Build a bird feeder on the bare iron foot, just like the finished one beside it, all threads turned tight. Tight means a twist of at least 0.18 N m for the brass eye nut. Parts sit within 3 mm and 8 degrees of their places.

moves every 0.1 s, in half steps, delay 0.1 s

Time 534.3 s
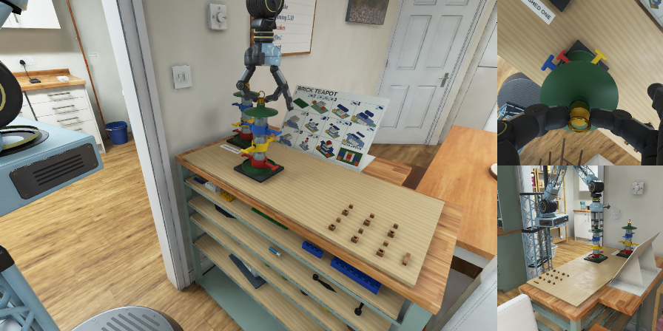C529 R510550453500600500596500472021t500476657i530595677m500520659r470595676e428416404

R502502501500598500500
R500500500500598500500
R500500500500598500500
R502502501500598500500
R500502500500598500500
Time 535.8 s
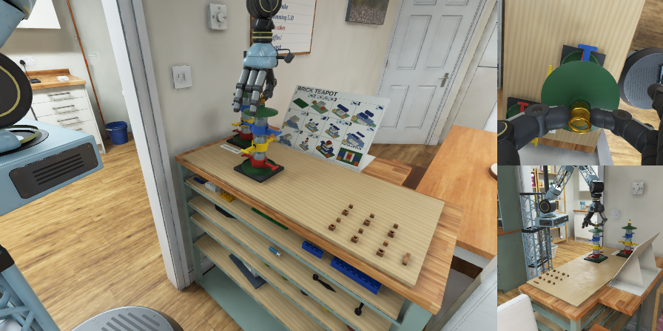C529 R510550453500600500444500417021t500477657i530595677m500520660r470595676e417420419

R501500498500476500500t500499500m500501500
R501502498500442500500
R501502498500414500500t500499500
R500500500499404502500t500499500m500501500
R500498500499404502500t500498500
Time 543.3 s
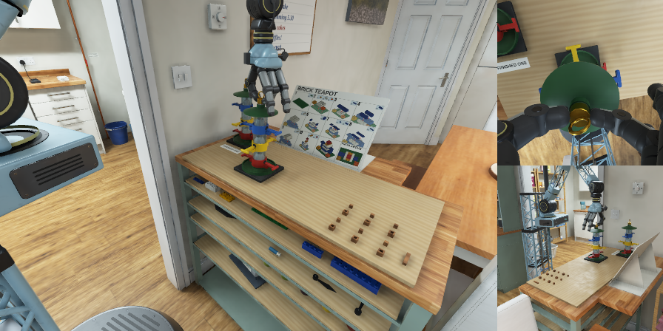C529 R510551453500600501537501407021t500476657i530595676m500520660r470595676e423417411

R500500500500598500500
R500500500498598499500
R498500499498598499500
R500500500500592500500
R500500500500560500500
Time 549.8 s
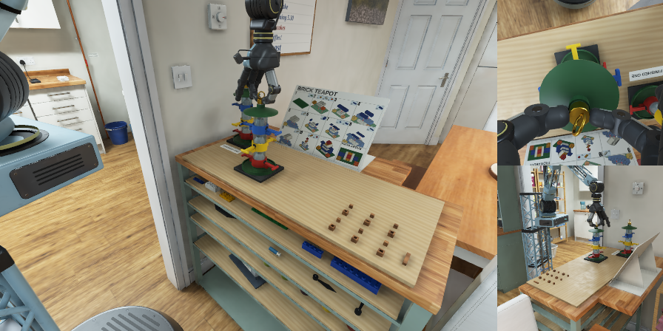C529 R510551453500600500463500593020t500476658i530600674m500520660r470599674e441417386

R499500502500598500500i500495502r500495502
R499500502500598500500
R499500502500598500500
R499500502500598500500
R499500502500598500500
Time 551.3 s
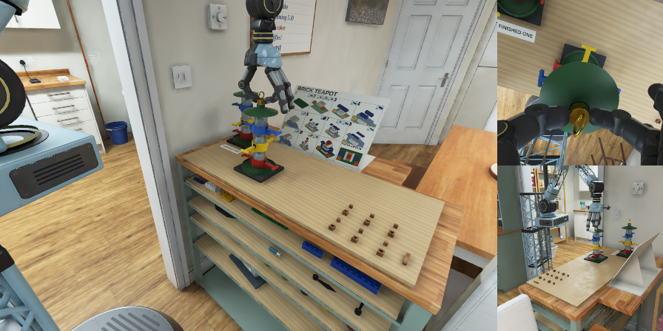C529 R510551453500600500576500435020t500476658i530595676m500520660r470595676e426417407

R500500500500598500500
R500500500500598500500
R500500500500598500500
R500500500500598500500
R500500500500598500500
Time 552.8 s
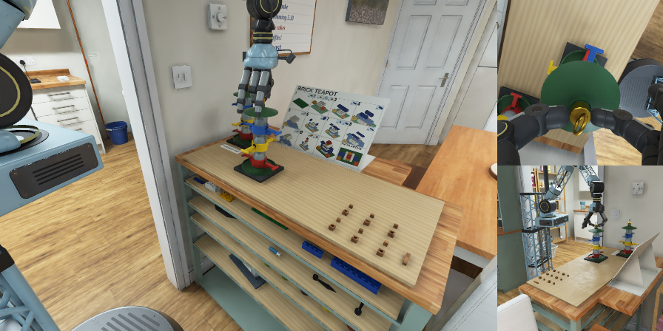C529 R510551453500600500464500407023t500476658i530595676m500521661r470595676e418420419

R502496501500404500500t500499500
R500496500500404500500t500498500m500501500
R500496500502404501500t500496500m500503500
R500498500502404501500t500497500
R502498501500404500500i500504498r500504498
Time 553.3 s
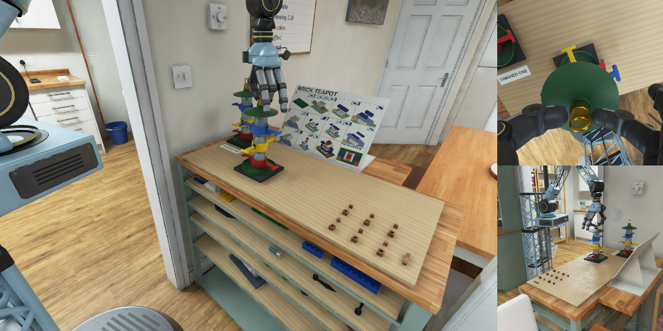C529 R510550453500600500555500416029t500472658i530595676m500525661r470595676e424417409

R500498500500404500500i500515492r500515492
R499496502500404500500i500520488r500520489
R500498500500404500500i500519488r500519488
R500498500500404500500i500515489r500515489
R500498500499404502500r500510492
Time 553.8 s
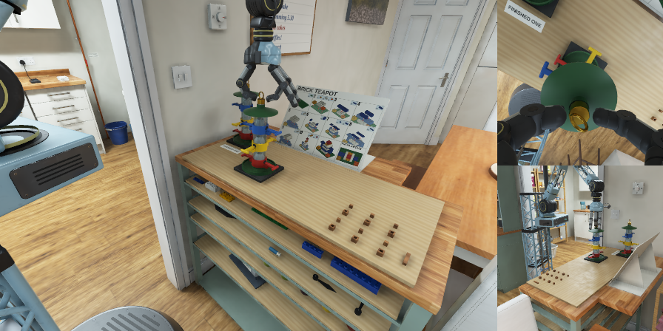C529 R510549453500600500599500488031t500472658i530618662m500525661r470618663e428416402

R500496500499404502500t500501500i500506495r500507495e523498470
R500496500500406500500
R500496500500406500500i500502498r500501499
R499498502500404500500
R499498502500404500500r500502498
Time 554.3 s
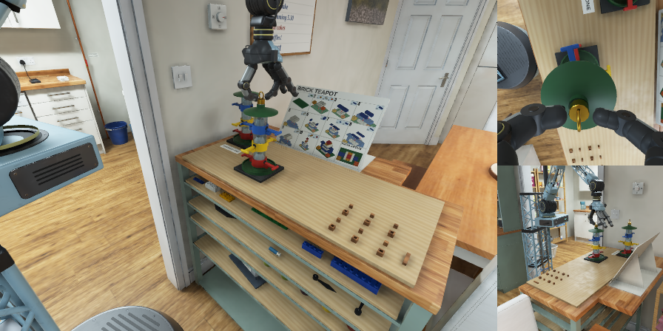C529 R510548453500600500574500567030t500472658i530624657m500525661r470622659e433415396

R500498500500404500500
R498496499500404500500i500501500
R500498500500404500500
R500498500500406500500
R500498500500406500500
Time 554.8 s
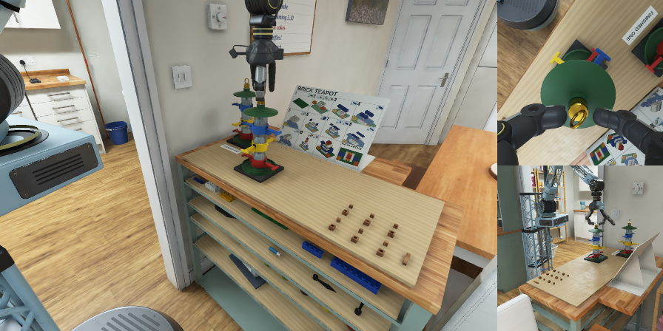C529 R510548454500600500505500600030t500472658i530626656m500525661r470623659e436415390

R498496499500404500500
R498498499500404500500
R498498499500404500500
R498498499500404500500
R498498499500404500500
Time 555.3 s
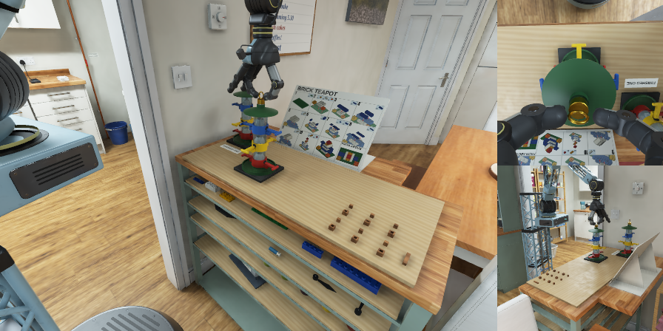C529 R510547453500600500427500569030t500472658i530625657m500525661r470623659e441416384

R501498498498404499500e525510469
R501498498498404499500
R501496498500406500500
R498496499499406502500
R500498500499406502500
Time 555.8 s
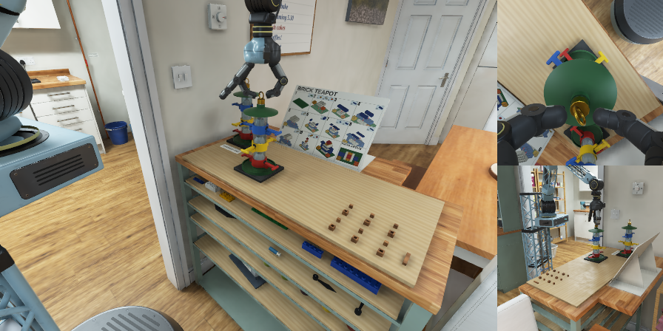C529 R509546453500600500402500481030t500472658i530625657m500525661r470623659e447418375

R502500501500432500500
R500500500500468500500
hold
hold
R503500499m500499500r500502498
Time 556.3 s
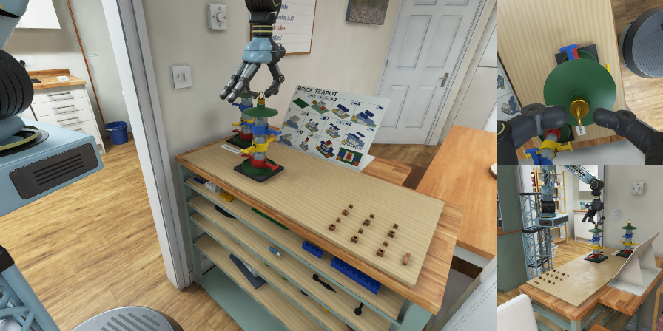C529 R510546453500600500412500452030t500472658i530625657m500525661r470623659e450419372

Rt500504500m500495500
Rt500505500m500494500
R500500500m500494500
Rt500504500m500494500
Rt500503500m500494500
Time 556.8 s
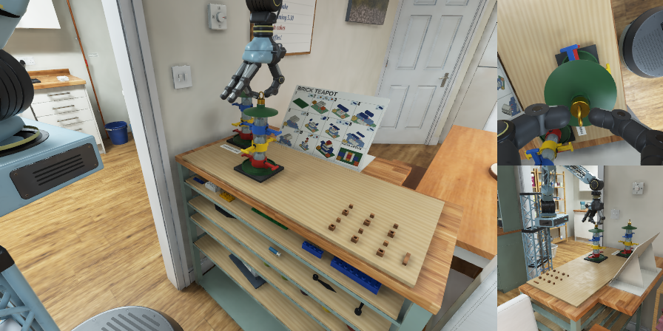C529 R510546453500600500412500452019t500477658i530625657m500519661r470622660e450419372

Rt500503500m500494500
Rt500504499m500494499
Rt500504499m500494499
Rt500504500m500494500
Rt500504500
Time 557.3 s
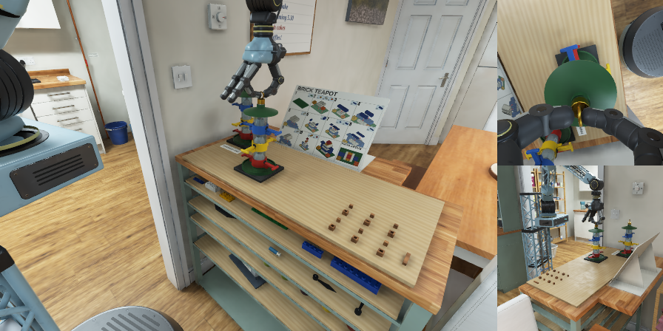C529 R510546453500600500412500452005t500482658i530625657m500510660r470622660e450419372

Rt500505500m500500499
Rt500505500m500501499
R502500501500506500500t500505500
R500500500500538500500t500505500
R499500502500574500500t500502499m500495498
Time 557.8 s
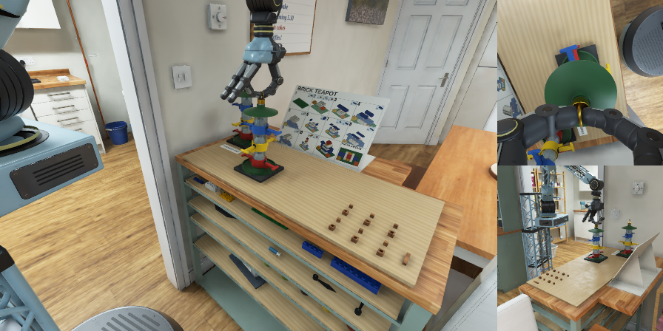C529 R510546453500600500408500461000t500488658i530625657m500511661r470622660e449419373

R499502502500594500500t500507494i500497503m500485491r500499500
R499502502501598498500t500512491i500493506m500477485r500496503
R500500500501596498500t500514490i500491508m500476483r500493506
R502500501500596500500t500514490i500492506m500475483r500494504
R502502501500596500500t500515490i500492506r500495503
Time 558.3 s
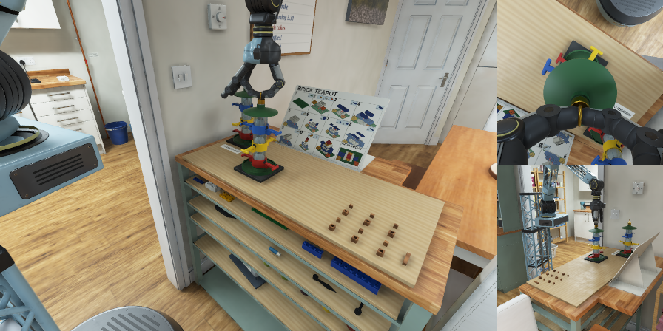C529 R510547453500600500407500536000t500489657i530618663m500509660r470614666e444417379

R502502501500596500500i500493505r500496503
R502504501500592500500r500492505
R502506501500586500500
R502508501500582500500i500501499r500497502
R502512501498580499500r500497501
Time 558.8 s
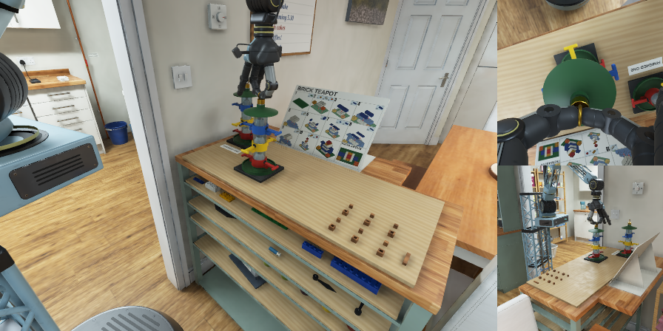C529 R510547453500600501470499595000t500489658i530605672m500509660r470604672e439415387

R502514501498580499500
R502516501500582500500
R502516501500586500500r500496502
R502516501500590500500r500495503
R502516501498594499500
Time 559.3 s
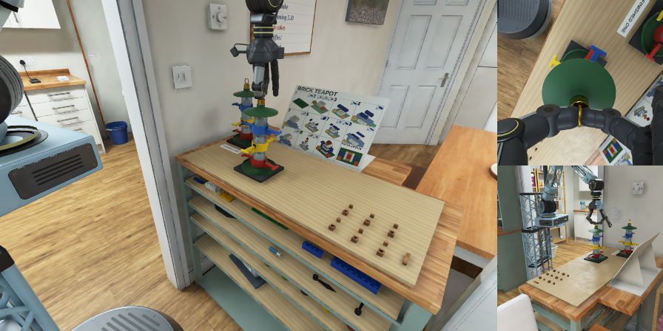C529 R510547453500600501544499590000t500489658i530603674m500508659r470599675e434415392

R502514501499598502500
R502510501499598502500
R502510501500596500500
R502510501500596500500
R502510501500598500500
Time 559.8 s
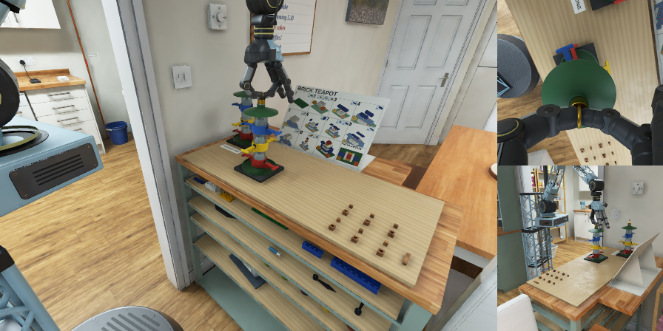C529 R510548453500600500597499525000t500489657i530603674m500508659r470597676e430415399

R502510501499598502500t500512493i500506496m500480487r500501499e490504524
R500512500499598502500t500510494i500507495m500483489r500503498
R500512500499598502500t500508496i500508494m500486492r500504497
R500512500500574500500t500506497i500509494m500490495r500506496
R500510500498538499500t500504498i500511493m500492496r500508495
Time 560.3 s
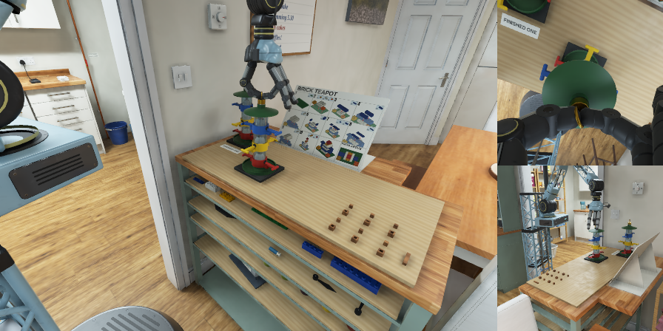C529 R510548453500600500587500450000t500489657i530604673m500508659r470599674e427416404

Ri500510493r500509495
hold
Rt500506498i500504497m500490496r500504498
Rt500505498i500501499m500492496
Rt500502499i500499500m500497498r500499500
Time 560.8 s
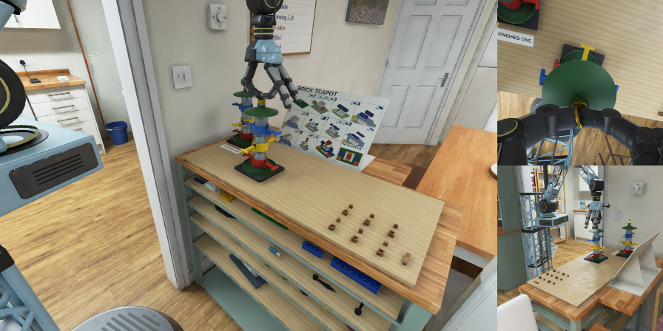C529 R510548453500600500582500443000t500488657i530616665m500508659r470610668e425416405

Rt500499500i500498501m500500501r500498501
R501510498m500501500
Rt500498500i500499501
Rm500502501
Rt500496501i500500501m500504501
Rt500491502i500503498m500510502r500505497
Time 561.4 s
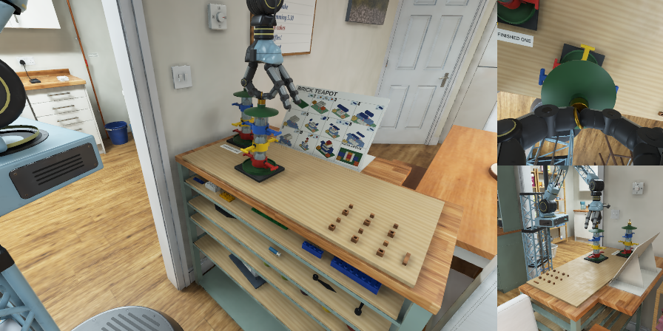C529 R511548453500600500582500442000t500487655i530614666m500508658r470608669e426416406

Rt500485504i500507495m500516502r500510493
Rt500480503i500505496m500521502r500512492
Rt500477504i500505495m500520502r500511492
Rt500480505i500506495m500507501r500507494
Rt500491502m500498500
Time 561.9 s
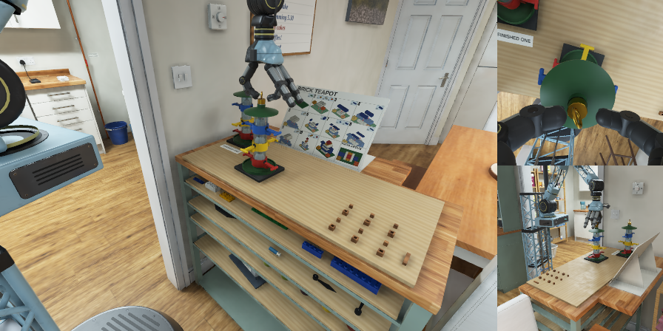C529 R510549453500600500582500442043t500465659i530621660m500532660r470623659e426416406

R500502500500498500500t500504499r500502498
Rt500509499i500501499r500505496
R500500500
Rm500499500r500503497
Ri500502498
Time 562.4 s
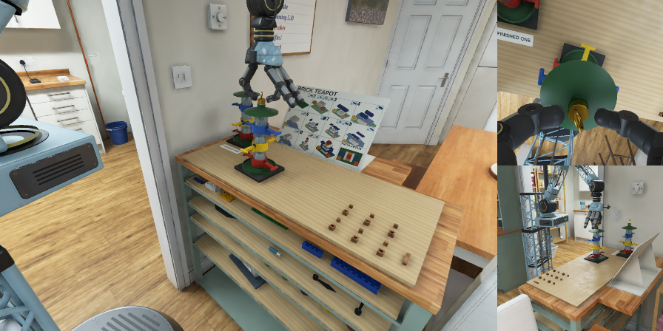C529 R510549453500600500582500443034t500470658i530623658m500527660r470625657e426416406

hold
R500498500
R500494500
R500484500
R500476500
R500464500
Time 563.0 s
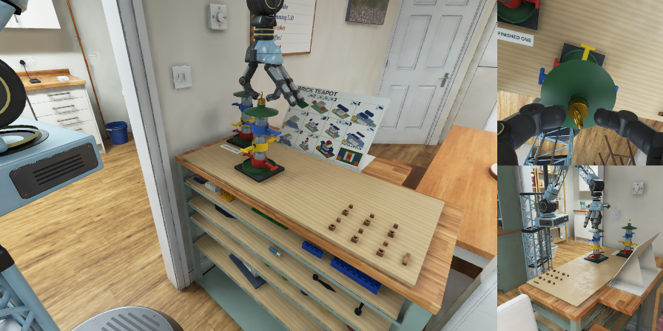C529 R511547453500600500582500443033t500471658i530623659m500527660r470625657e425415405

R498456499
R500450500
R498454499
R500464500
R500476500
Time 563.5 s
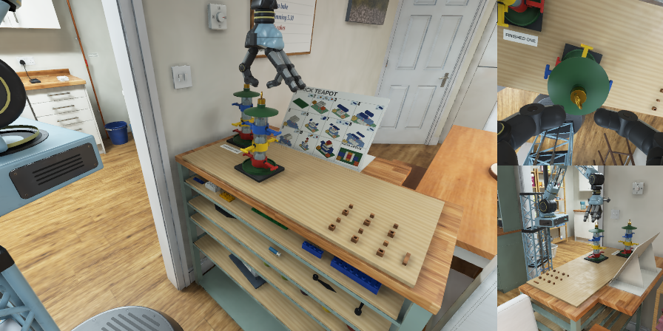C529 R510537453500600500582500443033t500471658i530623659m500527660r470625657e422413402

R500488500
hold
hold
R499500504499494502500
R497500507497484503500
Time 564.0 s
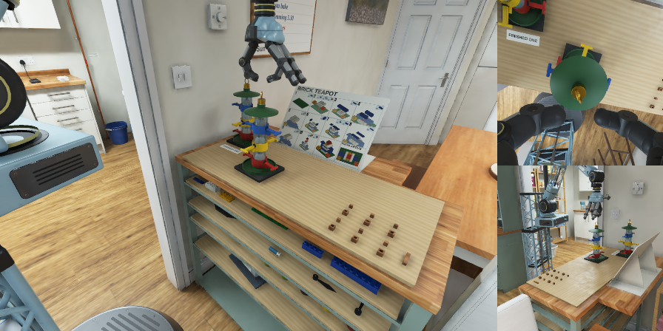C529 R510534453500600500582500443033t500471658i530623659m500527660r470625657e421412401

R497502514491470505500
R494504521487458506500
R487510532483448506500
R481518538481442505500
R471536547481438503500
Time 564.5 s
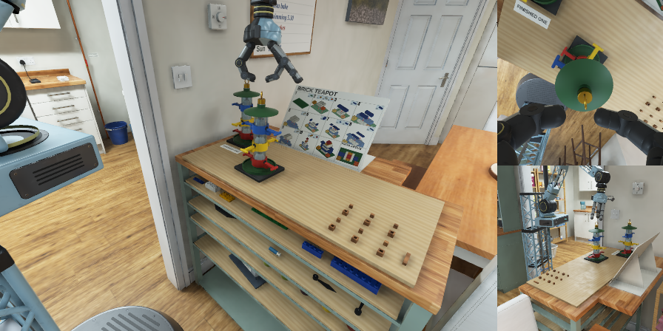C529 R508535459498599487598500480033t500471658i530623659m500527660r470625657e424416407

R465552551482436502500
R458566552483436500500
R456574551484436498500
R461576534485438494500
R471574514488440493500
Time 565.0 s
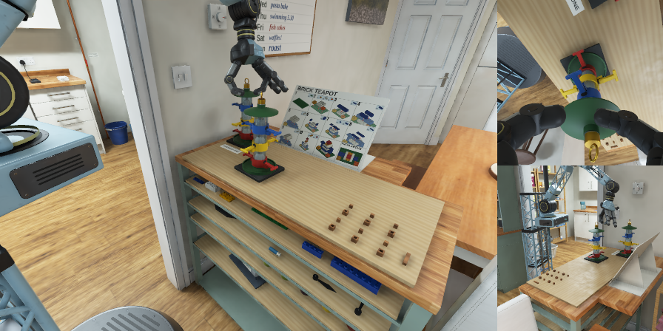C529 R498552471510596474593500536033t500471658i530623659m500527660r470625657e423422419

R483568493488444493500
R493560480490452494500
R497544481494464493500
R497526486496478494500
R498510493499490497500
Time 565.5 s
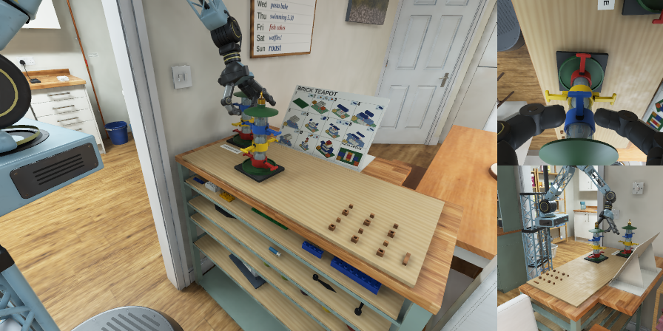C529 R496566468525593473573500568033t500471658i530623659m500527660r470625657e420424423

hold
R501500498500500500500
hold
R501500498
R510504491
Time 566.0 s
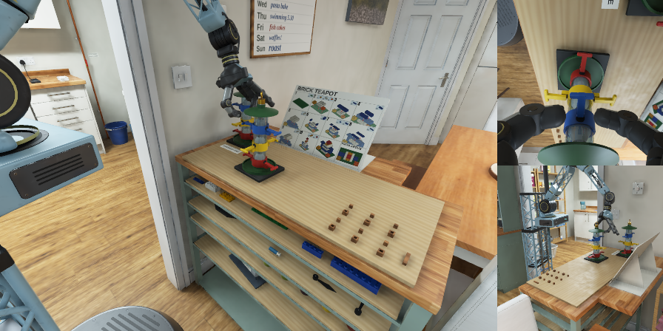C529 R496566467526593473572500569033t500471658i530623659m500527660r470625657e420424423

R518512481
R520520476
R520526478
R514528486
R507528494
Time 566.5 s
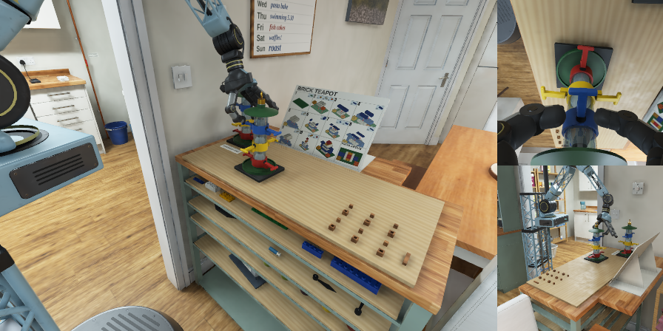C529 R500570463526593473572500569033t500471658i530623659m500527660r470625657e423425423

R502524501e512510507
R501516503
R503508503
R505504504
R505500504
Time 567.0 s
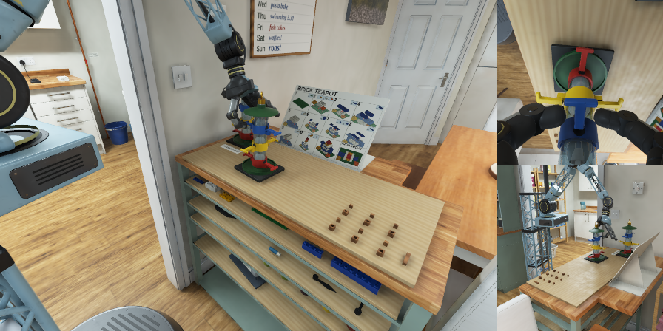C529 R501575463526593473572500569033t500471658i530623659m500527660r470625657e426427425

R505500504
R505500504
R505500504
R505500504
R505500504
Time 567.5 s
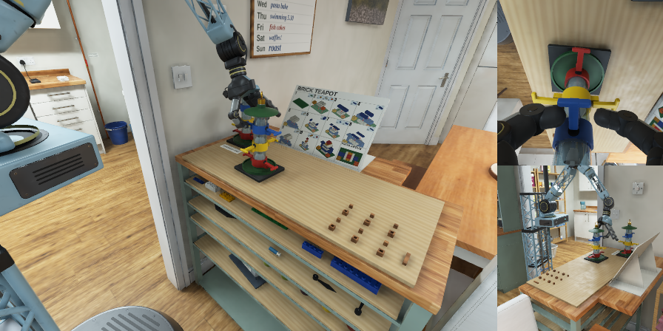C529 R503575464526593473572500569033t500471658i530623659m500527660r470625657e426429426

R505500504
R505498504
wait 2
Rt500500499
hold
Rt500501499
hold
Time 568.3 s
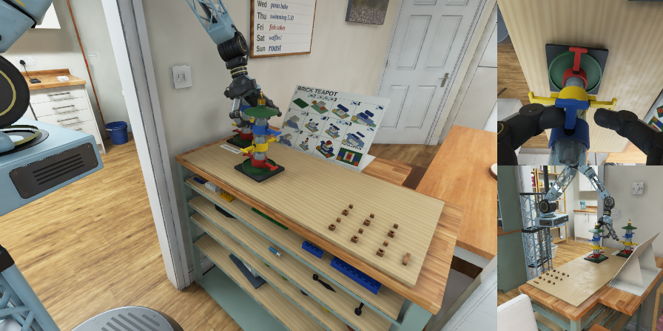C529 R503575465526593473572500569033t500471658i530623659m500527660r470625657e427429426

hold
R501500503
R503500503
R503500503
R503500503
R501500503
hold
Rt500503499
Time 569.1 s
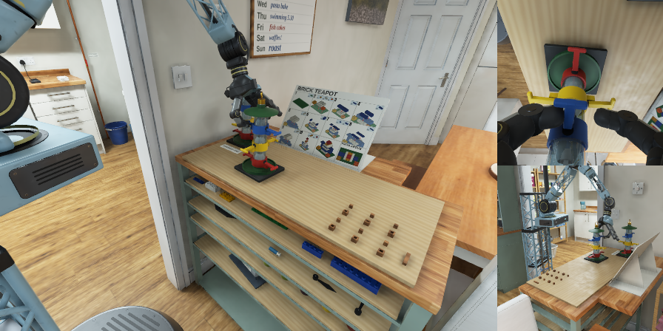C529 R504575465526593473572500569034t500470658i530623659m500527660r470625657e427429427

hold
hold
R501500503
R503500503t500504499
hold
R503500503
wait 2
R500500500t500505498
R499500497t500506498
R494500493
R490500492
R489500489
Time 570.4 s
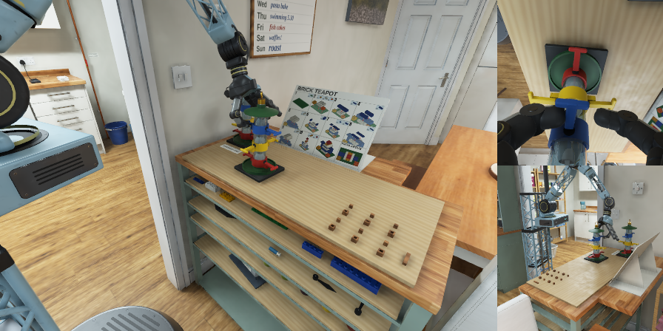C529 R503575465526593473572500569030t500473657i530623659m500527660r470625657e426429426

R489500489t500499500
R491500490t500497501
R492500493
R495500496
hold
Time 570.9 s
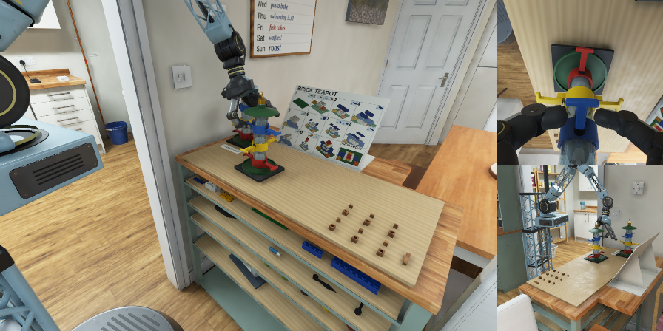C529 R501575462526593473572500569031t500472658i530623659m500527660r470625657e425427425

Rt500499500
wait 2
R500496500
R500492500
R499484502
R497478503
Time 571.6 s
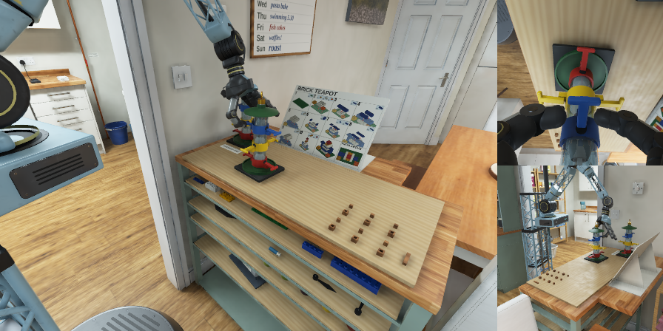C529 R501574462526593473572500569032t500472657i530623659m500527660r470625657e425427424

R490472509
R483468517
R474468528
R468470537
R466476536
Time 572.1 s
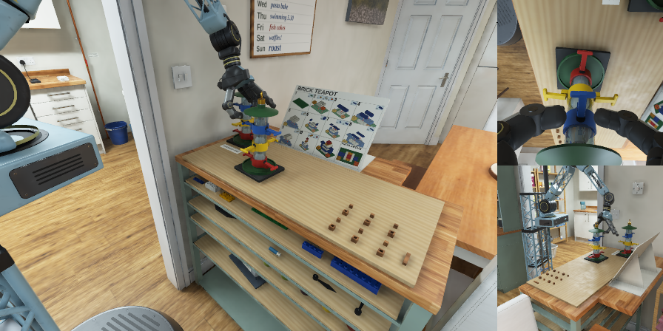C529 R496566468526593473572500569032t500472657i530623659m500527660r470625657e420423423

R469480531
R479486522
R487492516
R493498508
hold
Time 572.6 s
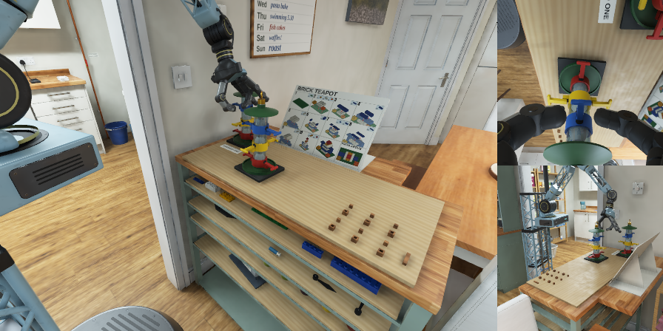C529 R490563473526593473572500569032t500472657i530623659m500527660r470625657e417423424

hold
hold
hold
hold
hold
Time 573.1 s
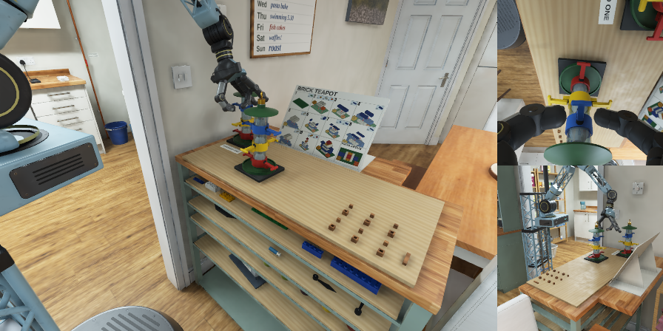C529 R490563473526593473572500569032t500472657i530623659m500527660r470625657e417423424

hold
hold
hold
hold
hold
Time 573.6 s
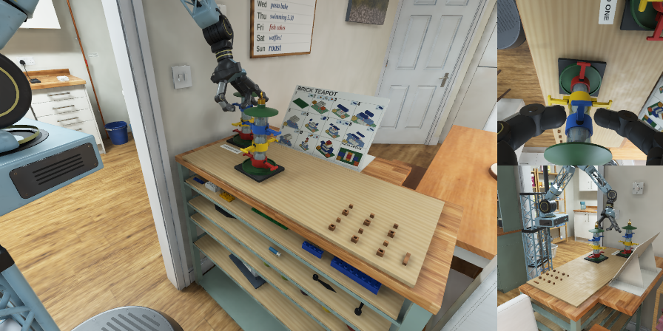C529 R490563473526593473572500569032t500472657i530623659m500527660r470625657e417423424

done
